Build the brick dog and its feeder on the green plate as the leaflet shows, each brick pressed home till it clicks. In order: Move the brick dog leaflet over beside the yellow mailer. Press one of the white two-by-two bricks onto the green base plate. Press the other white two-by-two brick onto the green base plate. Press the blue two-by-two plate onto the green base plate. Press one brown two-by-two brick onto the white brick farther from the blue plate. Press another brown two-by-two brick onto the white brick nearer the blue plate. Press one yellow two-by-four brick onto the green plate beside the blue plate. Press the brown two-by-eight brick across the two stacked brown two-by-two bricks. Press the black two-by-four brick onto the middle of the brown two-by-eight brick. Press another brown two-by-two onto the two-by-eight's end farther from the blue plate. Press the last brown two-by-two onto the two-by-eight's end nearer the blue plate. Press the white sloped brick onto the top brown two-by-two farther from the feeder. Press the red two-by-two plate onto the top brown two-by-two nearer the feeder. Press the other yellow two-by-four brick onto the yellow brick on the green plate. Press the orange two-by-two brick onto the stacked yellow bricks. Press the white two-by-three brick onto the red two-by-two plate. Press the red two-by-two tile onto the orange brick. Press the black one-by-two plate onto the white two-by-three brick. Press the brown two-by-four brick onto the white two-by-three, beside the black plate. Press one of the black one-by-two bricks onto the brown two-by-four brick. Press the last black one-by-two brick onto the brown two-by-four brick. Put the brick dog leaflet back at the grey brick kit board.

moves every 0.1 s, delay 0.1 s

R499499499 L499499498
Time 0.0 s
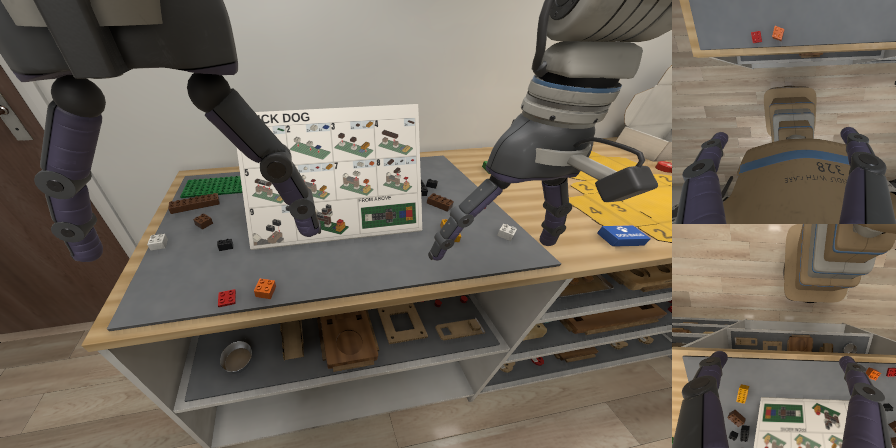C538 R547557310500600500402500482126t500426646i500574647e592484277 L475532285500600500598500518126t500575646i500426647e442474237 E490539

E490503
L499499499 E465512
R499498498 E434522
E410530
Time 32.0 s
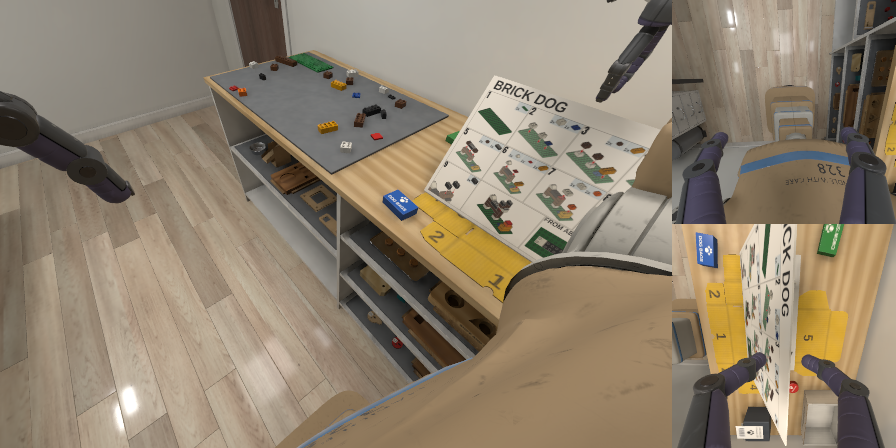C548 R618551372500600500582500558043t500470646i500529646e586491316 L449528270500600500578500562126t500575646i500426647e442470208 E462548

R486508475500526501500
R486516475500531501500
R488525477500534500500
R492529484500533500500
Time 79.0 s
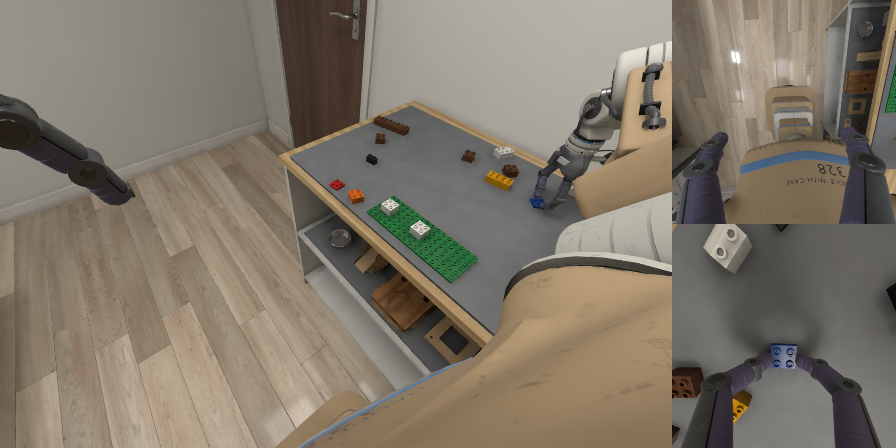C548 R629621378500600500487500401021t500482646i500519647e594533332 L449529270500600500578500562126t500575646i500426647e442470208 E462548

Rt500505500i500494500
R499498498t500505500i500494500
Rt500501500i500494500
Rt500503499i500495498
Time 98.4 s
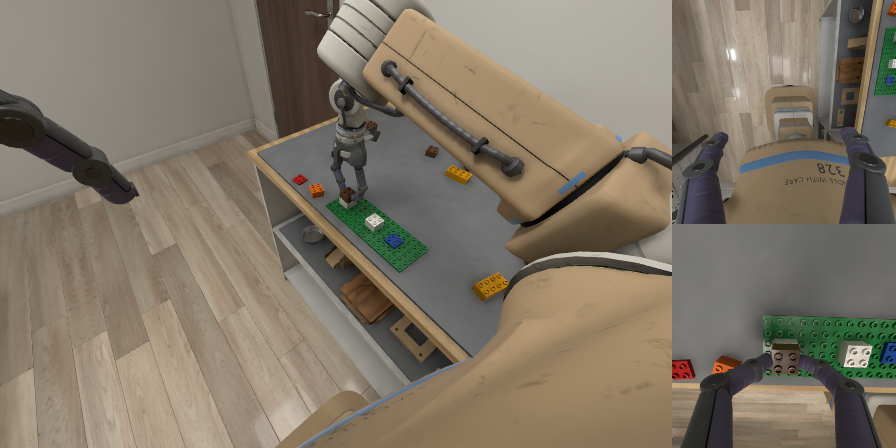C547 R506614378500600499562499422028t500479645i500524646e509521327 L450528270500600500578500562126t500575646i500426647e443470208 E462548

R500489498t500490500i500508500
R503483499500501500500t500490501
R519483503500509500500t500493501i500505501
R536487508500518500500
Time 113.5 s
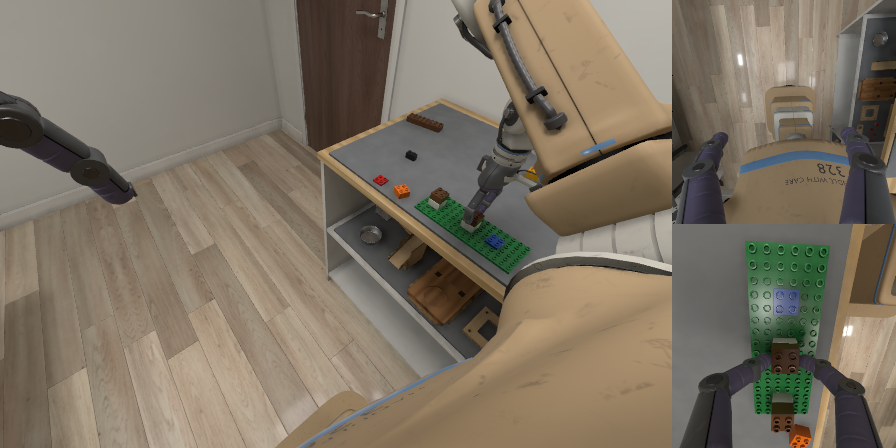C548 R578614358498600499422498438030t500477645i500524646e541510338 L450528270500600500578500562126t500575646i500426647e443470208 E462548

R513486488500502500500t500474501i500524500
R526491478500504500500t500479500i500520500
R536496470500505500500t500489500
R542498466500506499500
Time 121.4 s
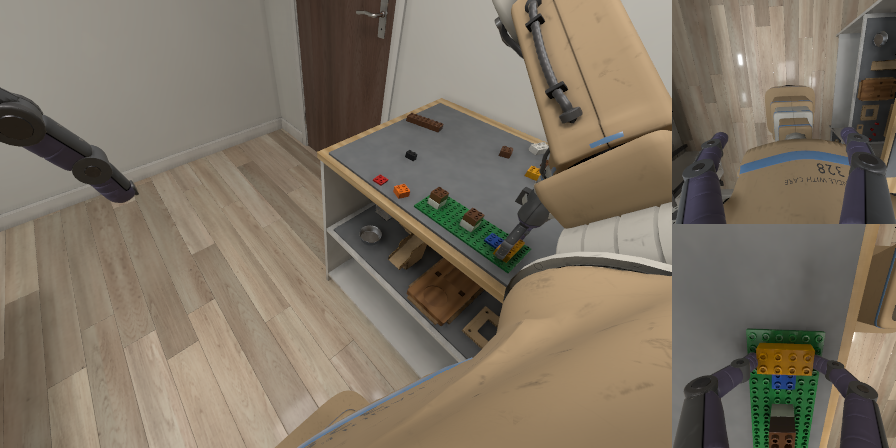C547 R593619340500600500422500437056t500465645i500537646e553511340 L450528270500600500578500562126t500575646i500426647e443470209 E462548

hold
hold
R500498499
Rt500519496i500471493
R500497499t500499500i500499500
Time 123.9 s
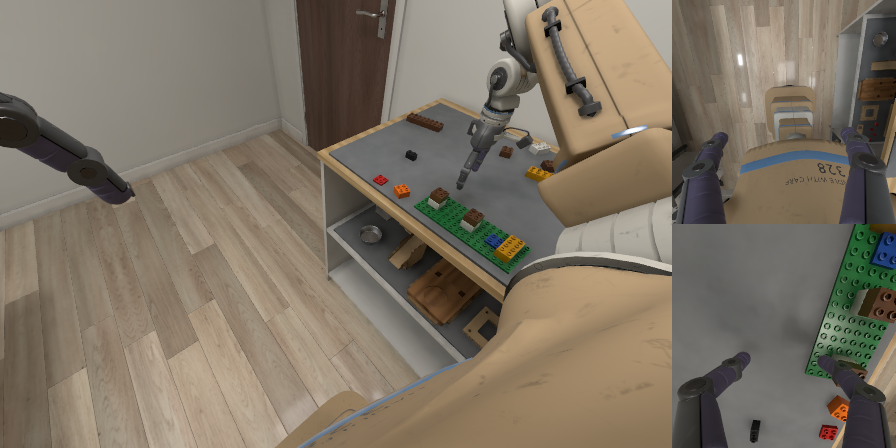C548 R583611389500600500436500424078t500453646i500547646e559517341 L449528269500600500578500562126t500575646i500426647e443470208 E462548

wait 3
R500499498
hold
hold
R500498498
hold
hold
B503498500
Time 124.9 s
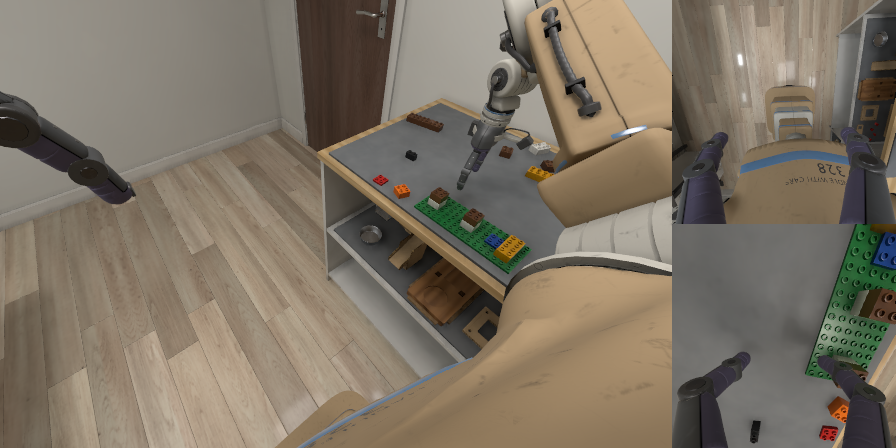C548 R583611389500600500436500424078t500453646i500547646e559517341 L449528269500600500578500562126t500575646i500426647e443470208 E462548

B509494500
B516489500
B521485500
B527481500
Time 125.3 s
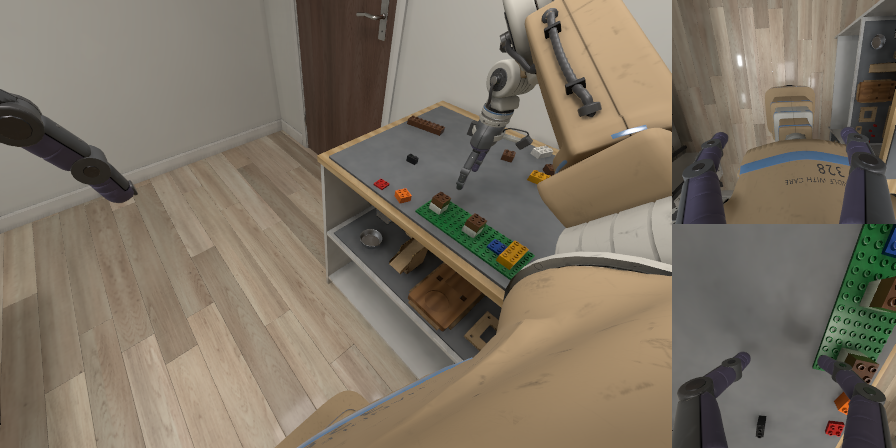C547 R583611390500600500436500424078t500453646i500547646e559518341 L449528270500600500578500562126t500575646i500426647e443470208 E462548

B533478500
B537475500
B540472500
B544469500
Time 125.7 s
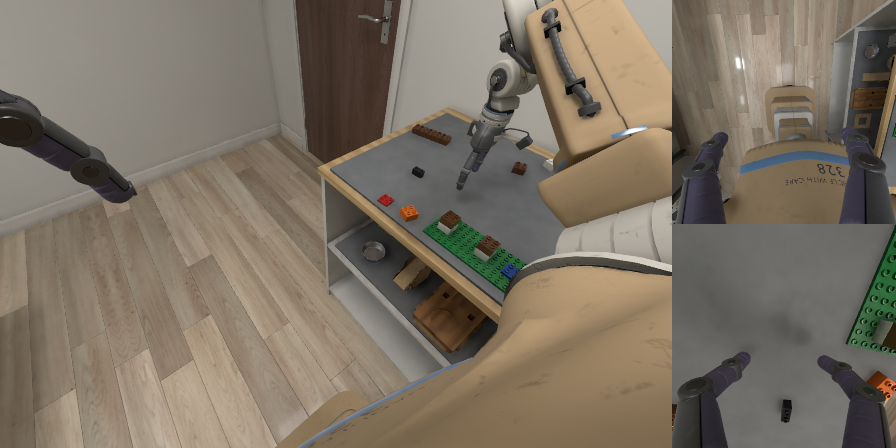C547 R583611390500600500436500424078t500453646i500547646e559518339 L449528270500600500578500562126t500575646i500426647e443470206 E462548

B546468500
B547468500
B549466500
B547467500
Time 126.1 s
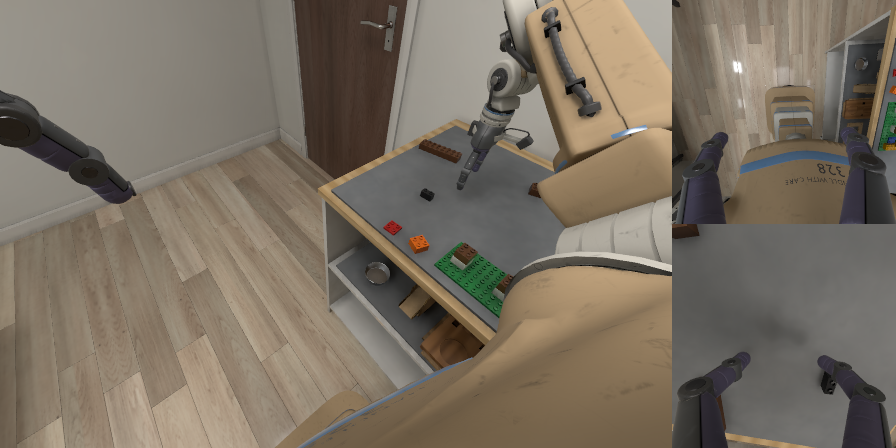C548 R583611389500600500436500424078t500453646i500547646e559518338 L449528270500600500578500562126t500575646i500426647e443470205 E462548

B546468500
B543471500
B541472500
B536475500
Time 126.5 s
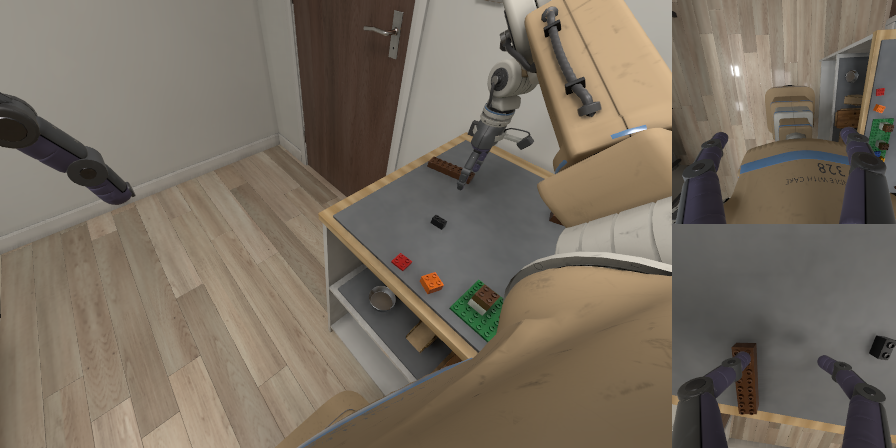C548 R583611389500600500435500424078t500453646i500547646e559517338 L449528269500600500578500562126t500575646i500426647e443470205 E462548

B531478500
B527482499
B520486499
B515490500
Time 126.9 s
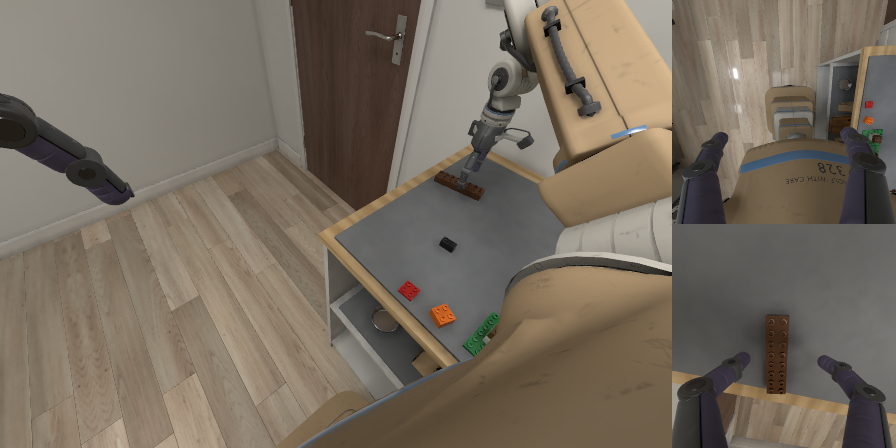C548 R583611389500600500435500424078t500453646i500547646e559517339 L449528269500600500578500562126t500575646i500426647e443470205 E462548

B508494501
hold
hold
hold
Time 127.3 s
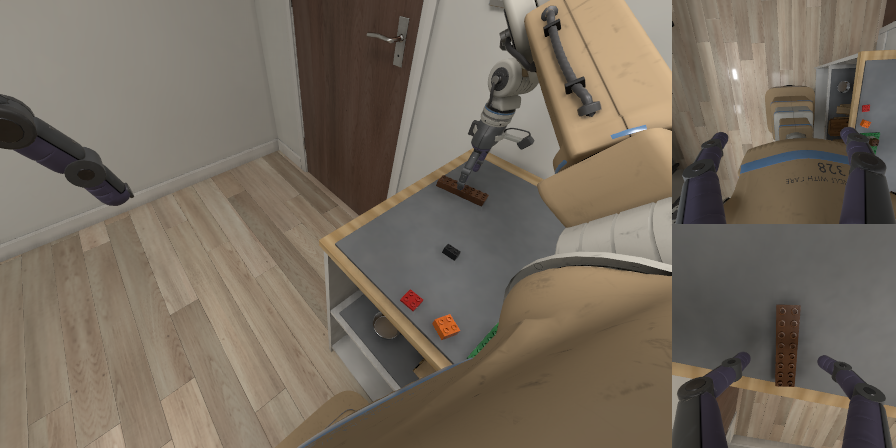C548 R583611389500600500436500424078t500453646i500547646e559517341 L449528269500600500578500562126t500575646i500426647e442469207 E462548

hold
hold
hold
hold
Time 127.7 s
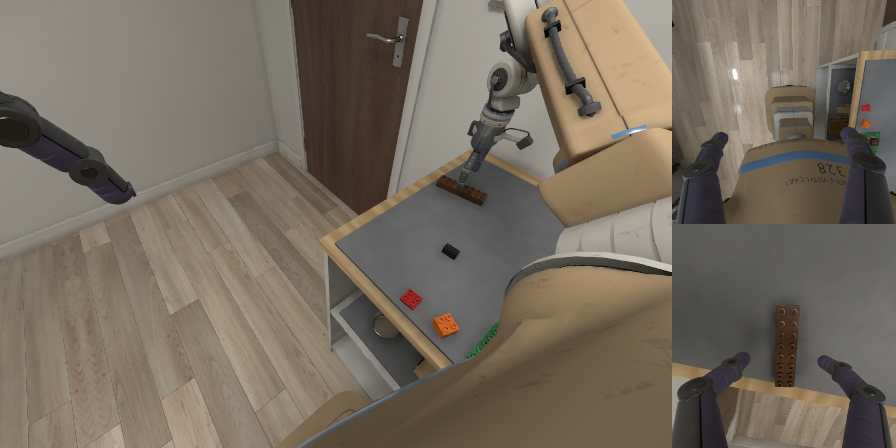C548 R583611389500600500436500424078t500453646i500547646e559517341 L449528270500600500578500562126t500575646i500426647e443470208 E462548

hold
hold
hold
R498502498t500510500i500488501
R496506498t500511500i500487501
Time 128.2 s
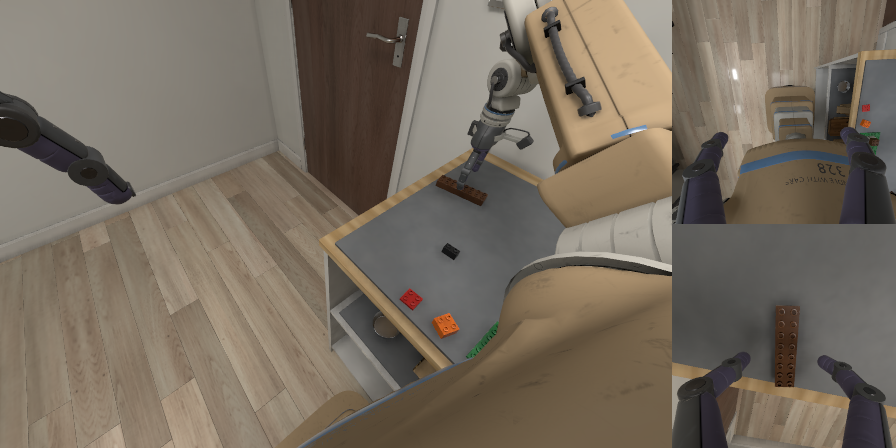C548 R583611389500600500436500424078t500453646i500547646e559517341 L449528269500600500578500562126t500575646i500426647e443470208 E462548

R497513498t500510500i500488500
R499517498t500503499i500495499
R500515498t500515497i500478495
R500509498t500504499i500494499
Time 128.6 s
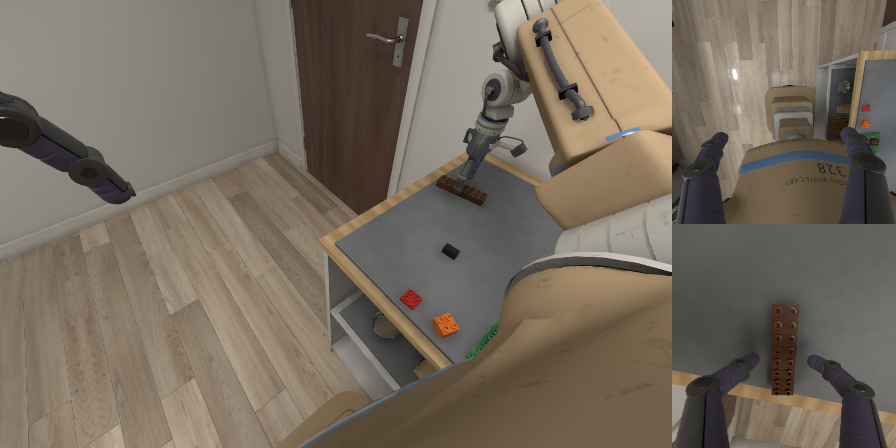C548 R582618389500600500436500424053t500464646i500534646e558522343 L449528269500600500578500562126t500575646i500426647e443470208 E462548

R499504498t500517497i500477494
Rt500496501i500508502
R500498498
Rt500492502i500513503
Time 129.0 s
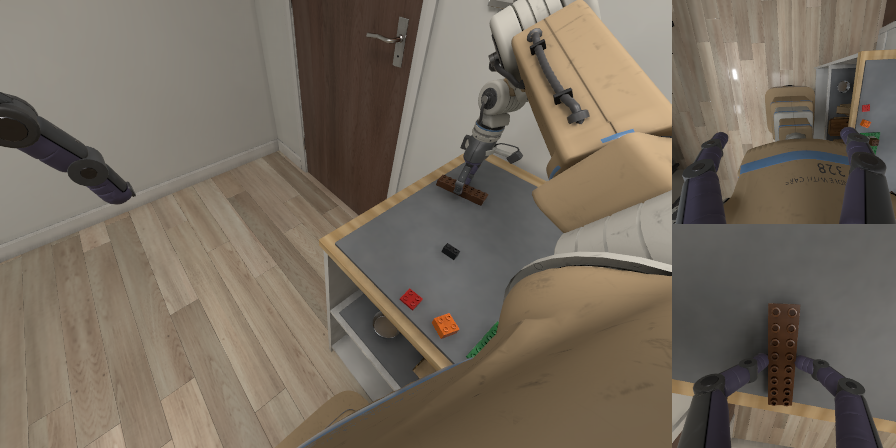C548 R582620389500600500436500424029t500475644i500520644e558523343 L449528269500600500578500562126t500575646i500426647e443470208 E462548

Rt500497501i500506501
Rt500504500i500496500
Rt500505500i500495500
R500498499t500505500i500495500
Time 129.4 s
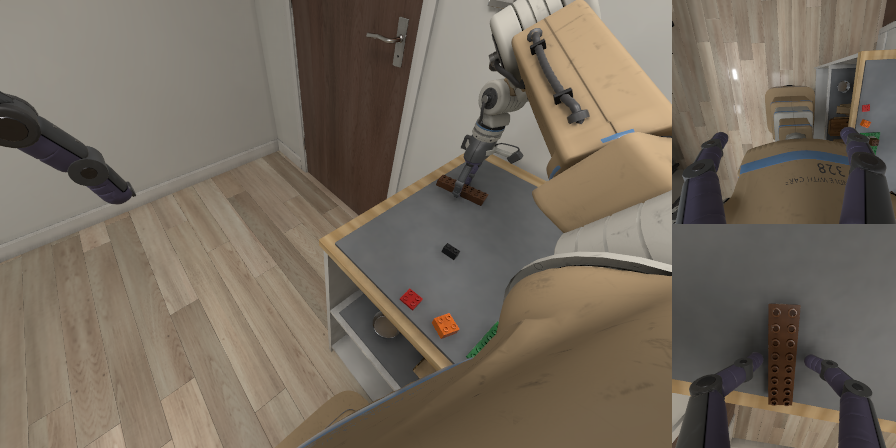C548 R582620389500600500436500424046t500468646i500531647e558523343 L449528269500600500578500562126t500575646i500426647e443470208 E462548

Rt500505500i500495500
Rt500505500i500495500
Rt500505500i500495500
Rt500505500i500495500
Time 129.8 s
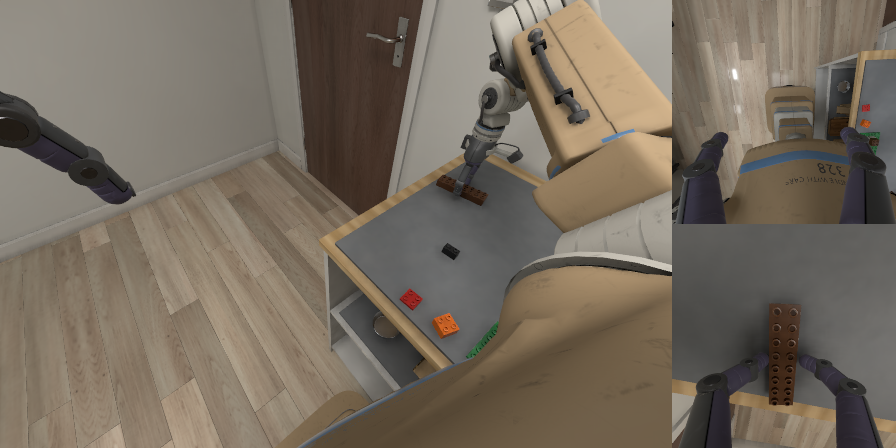C548 R582620389500600500436500424033t500475646i500524647e558523343 L449528269500600500578500562126t500575646i500426647e443470208 E462548

Rt500501500i500495500
Rt500512496i500482494
Rt500525489i500465482
R500497498t500535481i500454470
R500490498t500533482
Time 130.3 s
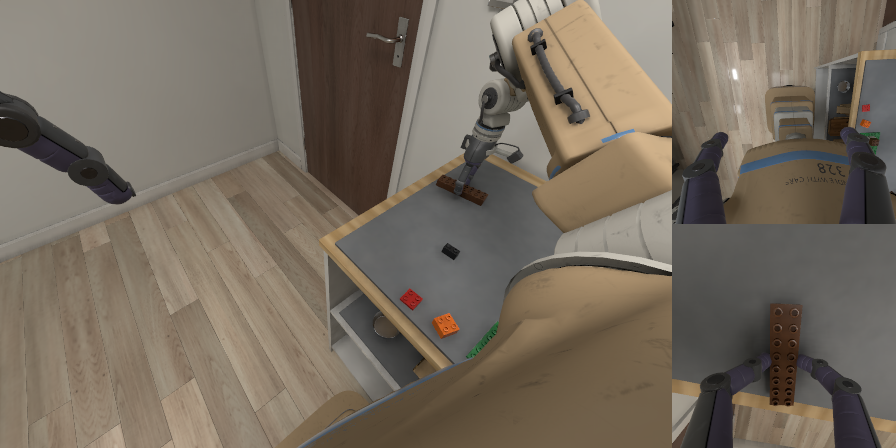C548 R582620389500600500436500424025t500479645i500520646e558523343 L449528269500600500578500562126t500575646i500426647e443470208 E462548

R498481497t500534482i500454471
R494470492500502500500
R489463485500504500500
R480464475500505500500
